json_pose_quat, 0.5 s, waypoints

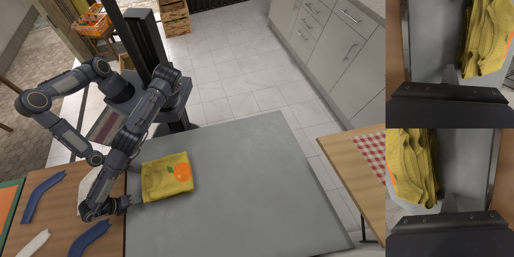R 432 86 22, -14 58 -80, 40 -70 -59, 0. L 565 161 24, -42 43 -80, -40 71 58, 0. Base. Camera 596 575 911, -46 -27 -85, -30 94 -14
{"right": {"position": [0.432, 0.086, 0.022], "rotation": [0.318, -0.923, -0.218, 0.003], "gripper": 0.000}, "left": {"position": [0.565, 0.161, 0.024], "rotation": [0.148, 0.265, -0.911, -0.278], "gripper": 0.000}, "base": [0.000, 0.000, 0.000]}

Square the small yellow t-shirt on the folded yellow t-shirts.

{"right": {"position": [0.431, 0.087, 0.020], "rotation": [0.317, -0.923, -0.217, 0.003]}, "left": {"position": [0.564, 0.162, 0.022], "rotation": [0.149, 0.265, -0.911, -0.278]}}
